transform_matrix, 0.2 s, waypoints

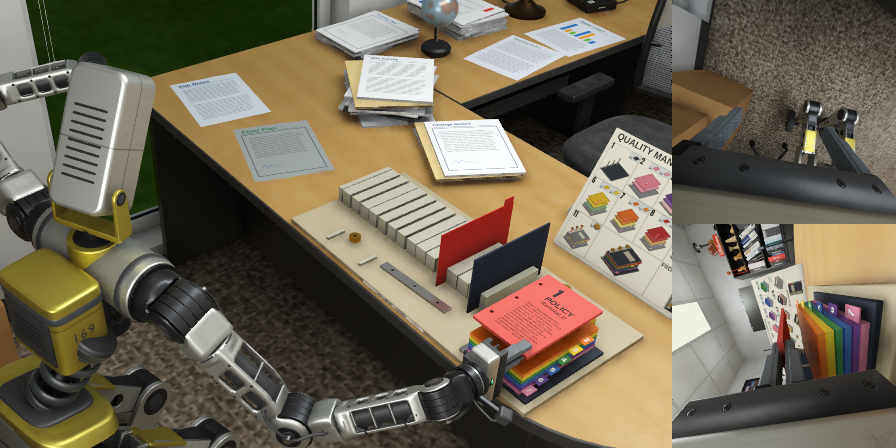R 456 -690 848, 98 -22 0, 0 0 -100, 6. L 309 331 919, 0 0 -100, 0 -100 0, 110. Base. Camera -665 -1153 1972, 62 51 -59, 65 -76 2
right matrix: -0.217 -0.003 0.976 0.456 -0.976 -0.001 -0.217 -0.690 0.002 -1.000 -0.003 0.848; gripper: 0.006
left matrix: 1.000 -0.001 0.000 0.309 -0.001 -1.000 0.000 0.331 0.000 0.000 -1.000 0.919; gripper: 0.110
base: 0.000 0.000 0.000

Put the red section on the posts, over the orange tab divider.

right matrix: -0.217 0.002 0.976 0.455 -0.976 0.001 -0.217 -0.688 -0.001 -1.000 0.002 0.838; gripper: 0.000
left matrix: 1.000 -0.001 0.000 0.310 -0.001 -1.000 0.000 0.332 0.000 0.000 -1.000 0.920
